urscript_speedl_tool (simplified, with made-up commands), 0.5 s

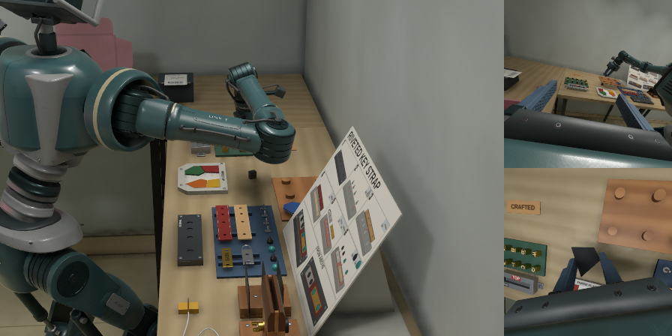R 26 771 1859, 22 94 25, 44 14 -89, 42. L -583 619 2103, 100 7 -6, -6 -3 -100, 110. Base. Camera 882, 0 41 91, 100 -1 0

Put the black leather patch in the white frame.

right: speedl(in_tool([-0.212, -0.103, -0.014, 0.08, -0.40, -1.56]), a=5)
right: rq_move(170)
left: speedl(in_tool([0.000, 0.000, 0.000, 0.00, 0.00, 0.00]), a=5)
left: rq_move(0)
set_base([0.000, 0.000, 0.000])
